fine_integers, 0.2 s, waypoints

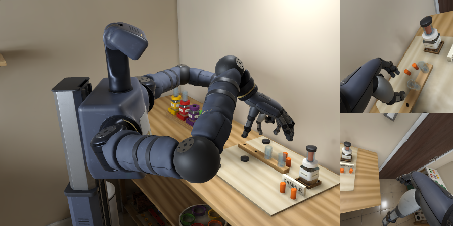R 487 -149 389, 0 0 -100, 100 0 0, 96, tips 15 -12 123, 21 106 124, 4 106 125, -13 107 122, -28 104 102. L 582 351 153, 1 1 -100, -100 -6 -1, 46, tips 15 -16 124, 24 -77 125, 6 -77 125, -10 -40 66, -21 -39 59. Base. Camera 323 -1098 857, -10 92 -39, 99 9 -5
48696,-14943,38866,-22216,-22203,1,9600,1495,-1204,12306,2110,10564,12424,395,10632,12533,-1254,10668,12163,-2814,10436,10223,58194,35071,15312,-22791,21469,-4,4569,1513,-1616,12438,2381,-7670,12540,596,-7700,12526,-972,-4016,6604,-2092,-3902,5923,0,0,0

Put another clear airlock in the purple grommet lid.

48639,-14859,38889,-22215,-22207,2,9600,1492,-1200,12307,2113,10562,12425,393,10631,12533,-1256,10666,12164,-2816,10434,10224,58990,34146,12102,-22676,21471,-110,4565,1556,-1611,12441,2452,-7684,12548,591,-7635,12529,-972,-4018,6537,-2100,-3900,5900,1,3,-1
